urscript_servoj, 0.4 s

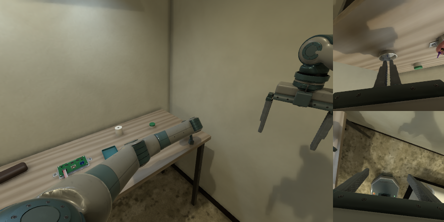R joints 111 4 -93 61 -71 98 -122, 681 30 330, 0 0 -100, 0 -100 0, 128. L joints 57 34 -48 62 8 -82 77, 830 554 37, 40 65 -65, -85 52 0, 8. Torso joints 650. Camera 127 62 625, 68 58 -45, 65 -76 0
servoj([1.9303, 0.0688, -1.6314, 1.0700, -1.2400, 1.7102, -2.1275]) # right
rq_move(0) # right
servoj([0.9901, 0.5891, -0.8424, 1.0840, 0.1341, -1.4228, 1.3459]) # left
rq_move(239) # left
set_torso([0.650])

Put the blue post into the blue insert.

servoj([0.9527, 0.5789, -0.8686, 1.0843, 0.0475, -1.3900, 1.4160]) # left
rq_move(237) # left
